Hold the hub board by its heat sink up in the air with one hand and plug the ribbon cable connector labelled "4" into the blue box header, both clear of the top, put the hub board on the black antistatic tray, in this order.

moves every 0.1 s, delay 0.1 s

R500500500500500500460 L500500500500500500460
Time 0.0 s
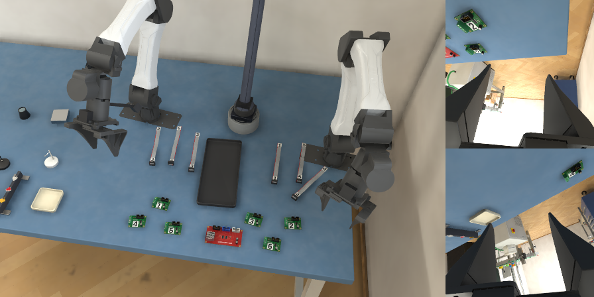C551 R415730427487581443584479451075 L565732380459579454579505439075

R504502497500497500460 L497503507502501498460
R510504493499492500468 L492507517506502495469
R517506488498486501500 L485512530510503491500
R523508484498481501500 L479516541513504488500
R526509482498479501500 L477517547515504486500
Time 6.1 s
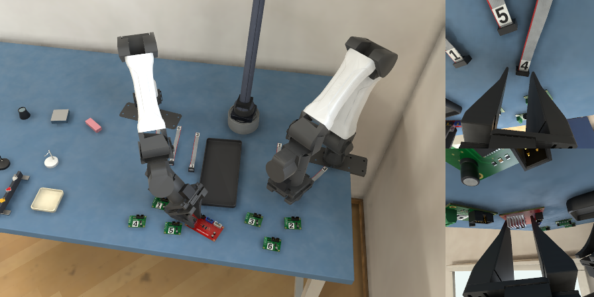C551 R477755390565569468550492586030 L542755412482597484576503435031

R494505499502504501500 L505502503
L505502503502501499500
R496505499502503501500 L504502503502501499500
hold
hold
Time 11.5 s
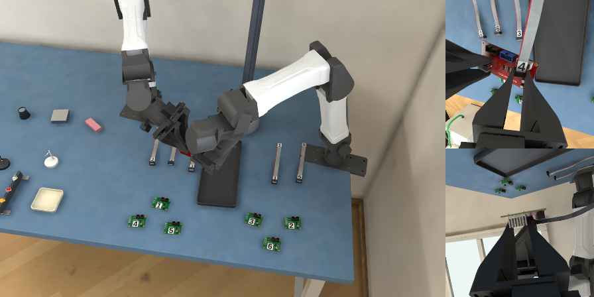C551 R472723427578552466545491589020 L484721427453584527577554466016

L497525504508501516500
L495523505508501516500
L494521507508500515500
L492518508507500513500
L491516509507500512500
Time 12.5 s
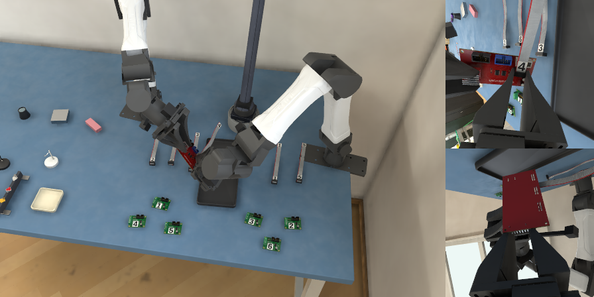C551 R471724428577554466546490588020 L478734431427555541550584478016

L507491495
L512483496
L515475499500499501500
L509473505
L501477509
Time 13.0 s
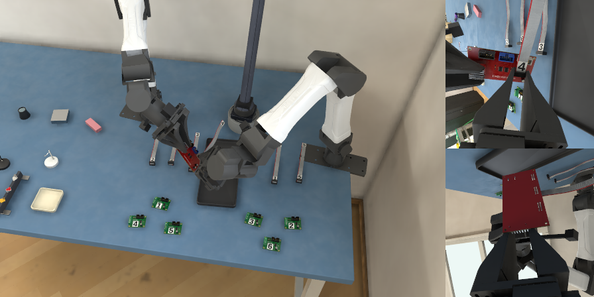C551 R471724428577553466546490588019 L481729431426554541550584479016

L497487508
L494494507500500500500
L494496505
hold
L495496500
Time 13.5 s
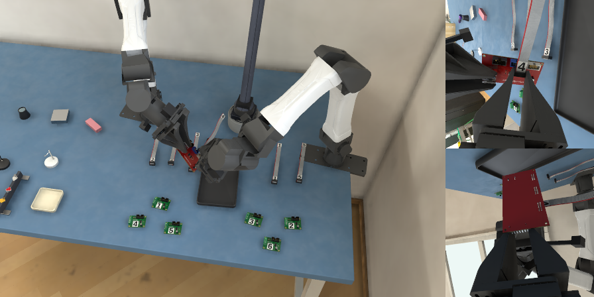C551 R471724428577553466546490588019 L480726434426553542550584479016

hold
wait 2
L498499499501500502500
L500502500503501502500
L500504502504502503500
L500506503504502503500
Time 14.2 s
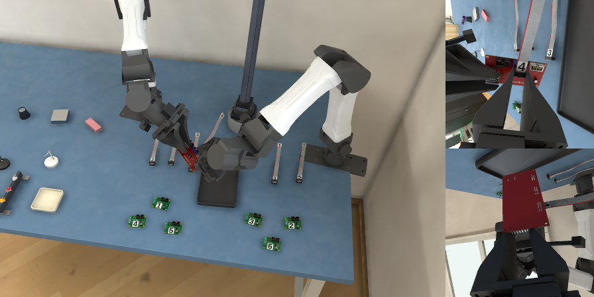C551 R471724428577553466546490588019 L480726434425551543547586479016

L500507502504501502500
L500506501503501502500
L498506502
L496506504
L497505504
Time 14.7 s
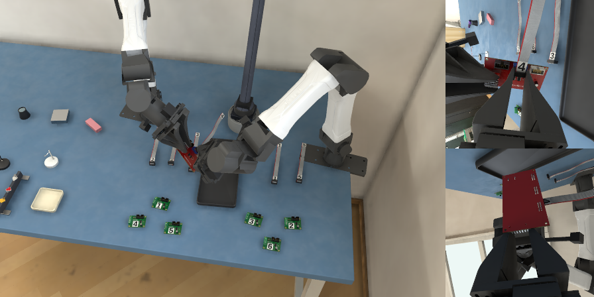C551 R471724428577553466546490588019 L479727434424547545543588480016

hold
L500504503501501499500
hold
hold
L501505503
L502506504500502499500
L502507505
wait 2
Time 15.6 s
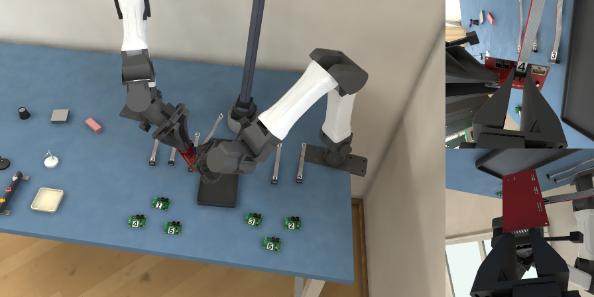C551 R471724428577553466546490588019 L479727435424547545542588480016

L504507505501501498500
L505508505501501497500
hold
hold
L504506504
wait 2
L502506504501501498500
L500505503502500499500
L499505503
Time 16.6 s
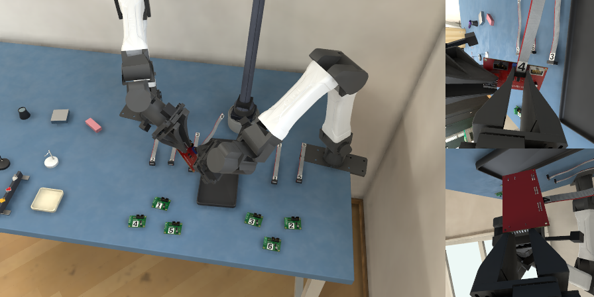C551 R471724428577554466546490588019 L479728435424547546543588480016

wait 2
R505490496496498497500 L499503503500501500500
R508484493493497495500 L497503502500501501500
R513474489489495492500 L496505503499501501500
R519462485485492489500 L494508504499501500500
R524450483480489485500 L493511506498501499500
R529438481475486482500 L491514508
R534427480470483479500 L489517509497501498500
R536418480467481478500 L488520511
R537417481466481478500 L488520511
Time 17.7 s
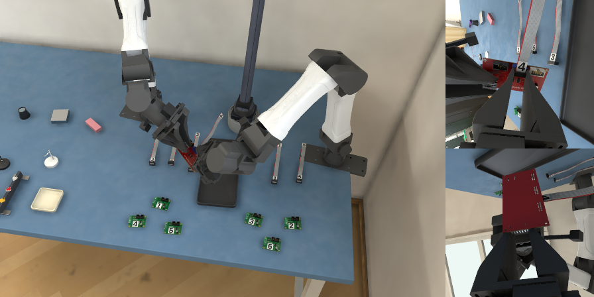C551 R472723428579551466544490589019 L478728435424547546543588481016

R536418481467481478500 L488519510
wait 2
R531432483472485481500 L491515507
R526445485478488484500 L494512505497500498500
R522454487482490487500 L495510503
R519462488485492489500 L495508503498500499500
R516470490488494491500 L496507502
R512478492492496493500 L497505501499500499500
R505491496497499497500 L498502500499500500500
R499503501502501501500 L499499500500500500500
R496508504504502503500 L500497499
R494510505505502503500 L500497499500500501500
R498503502503501501500 L499499500500500500500
R503496499499499498500 L498501501
R504495498
hold
R503495498
hold
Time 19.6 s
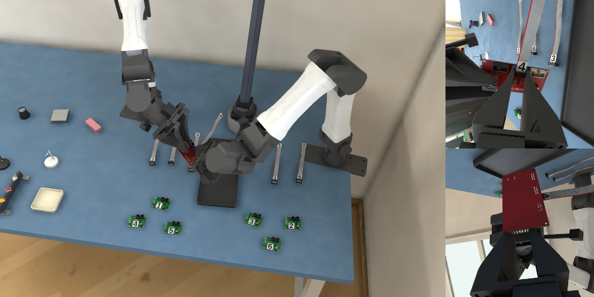C551 R472724428578553467545490589019 L478728436424546546543588481016

L498501500499500500512
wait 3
L499500500
L503496497
R502496497 L509491492499500501500
R502497498499500499500 L518484484
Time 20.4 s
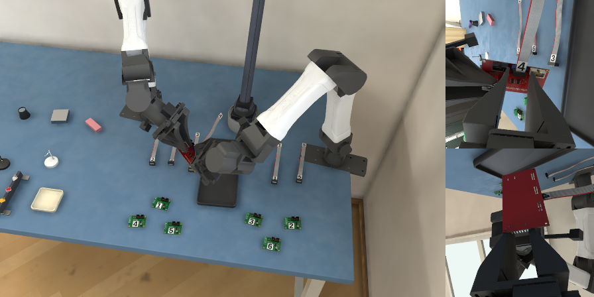C551 R472724428578553467545490589019 L478728435424547546543588481028

R502497498499501500500 L524477473499500503500
R504499497500504500500 L526475464
R507502496500508502500 L525477460499500503500
R511505495502513503500 L524479460
R513507494503516504500 L521484461499499501500
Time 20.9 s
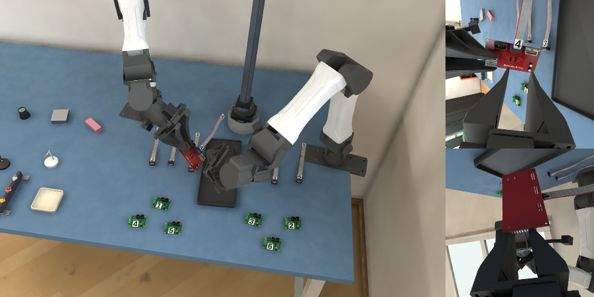C551 R473724427577553464548489587019 L488722424424547545543588481028

R515507493503519504500 L518489466
R515507492504520504500 L516492472
R517505492503520503500 L512493478
R517506492503520503500 L508493483
R517506492503520503500 L504495489
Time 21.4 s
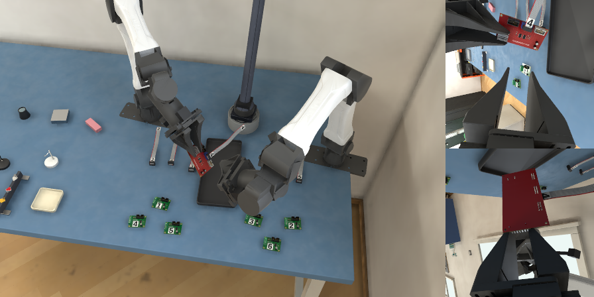C551 R479726424562560449570488570019 L496718411423547544543588480028

R517506491503520503500
R518502490503521503500
R518500489502521503500
R519499490502520503500
R518501491502520503500
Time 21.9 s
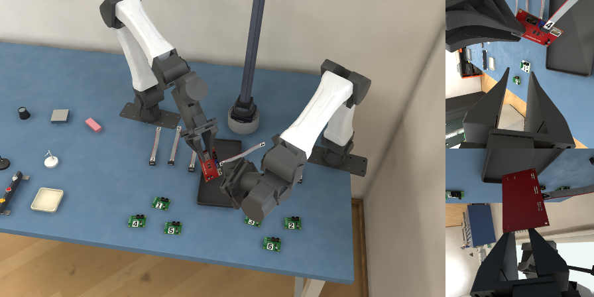C551 R485731422540567437589489545019 L497717409423547544543588480028

R517503492503519503500
R515504493503518503500
R513503494503516502500
R511501495502513502500
R509500496501510501500
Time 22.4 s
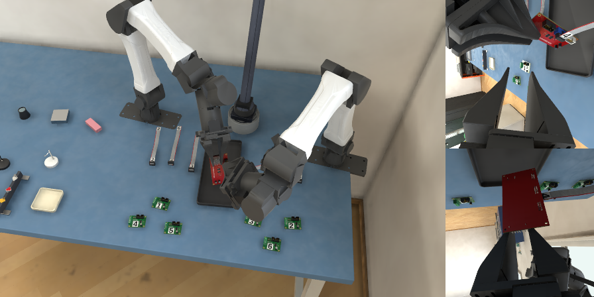C551 R491733419519571433598492519019 L497717409423547544543588480028

R507500496500507501500
R505499497500505501500
hold
hold
R502498498
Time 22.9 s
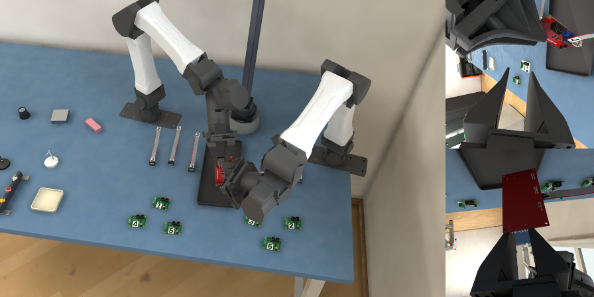C551 R493733419511573432599494509019 L497717409423547544543588480028

R502498499498500500509
R500501501495500499509
R498504504490499498509
R495508509485498498509
R493509512482498497509
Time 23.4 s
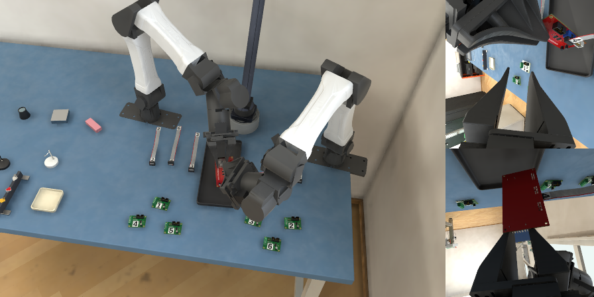C551 R493734419512570430599493510020 L497717409423547544543588480028

R494510512482498497509
R495511512485498497509
R496515514493499498509
R497519517502499500509
R497524521510500501509
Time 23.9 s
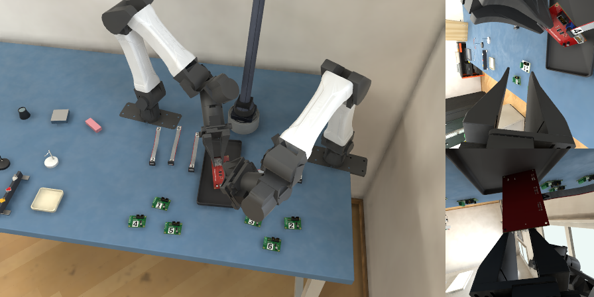C551 R491740424516554417599493514020 L497717409423547544543588480028

R495529524515500503500
R494534525518499504509
R495535522518499504509
R497528516515500503500
R498522511511500502500
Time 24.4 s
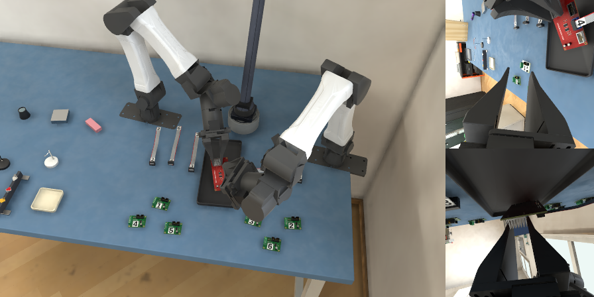C551 R490749432515567427599492513020 L497717409423547544543588480028

R498515506508500501509
R499510504506500501509
R499508503
hold
R499507503
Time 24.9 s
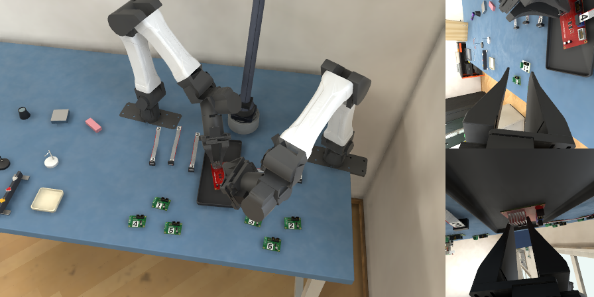C551 R490754434514573433599492512020 L497717409423547544543588480028

hold
R499507503504500501500
hold
hold
R500503501502500500500
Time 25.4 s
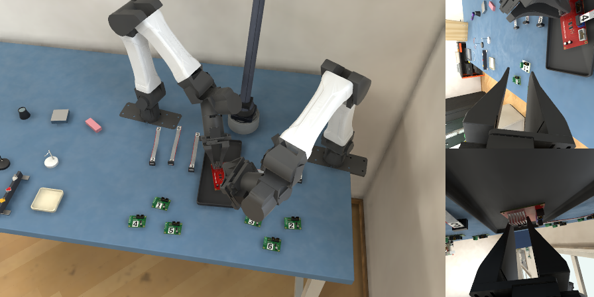C551 R490754434514573433599492512020 L497717409423547544543588480028

R502499499500500500510
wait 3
R502498499
R502493499499500499500
R502486500
R501477502
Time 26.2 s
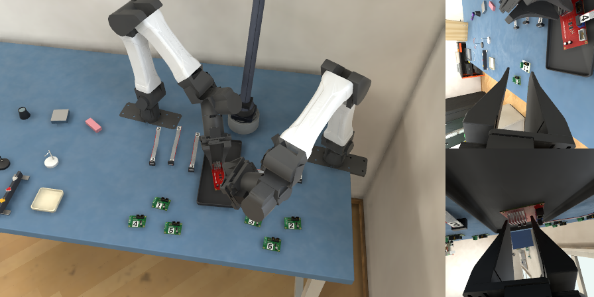C551 R491754434514573433599492512030 L497717409423547544543588480028

R501468504
R500461510
R498457516
R497460519499501499500
R496465517
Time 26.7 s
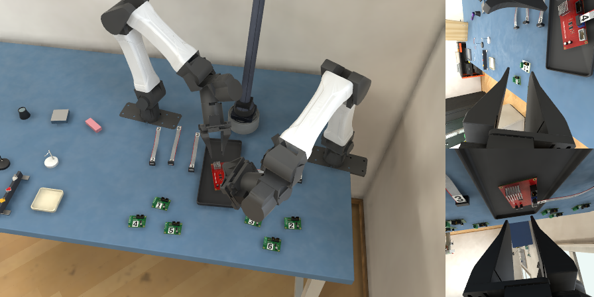C551 R490743437515573433599491513030 L497717409423547544543588480028

R497473514
R498478510
R499484506
hold
hold
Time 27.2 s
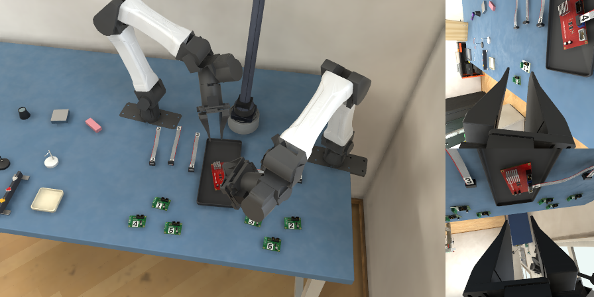C551 R489733443514573433599492512030 L497717409423547544543588480028

hold
hold
hold
hold
hold
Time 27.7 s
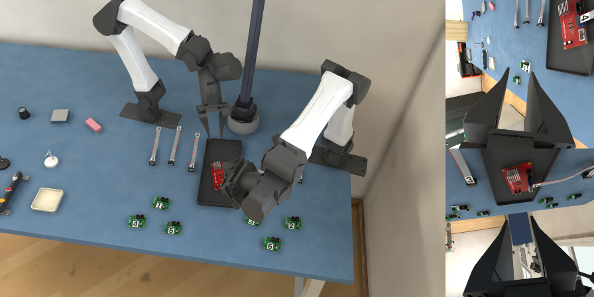C551 R489733443514573434599492512030 L497717409423547544543588480028

hold
hold
hold
hold
hold
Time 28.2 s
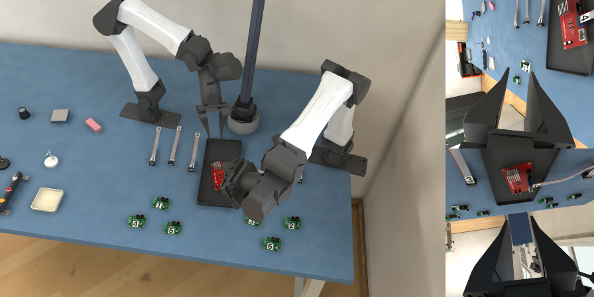C551 R489733443514573434599492512030 L497717409423547544543588480028

done
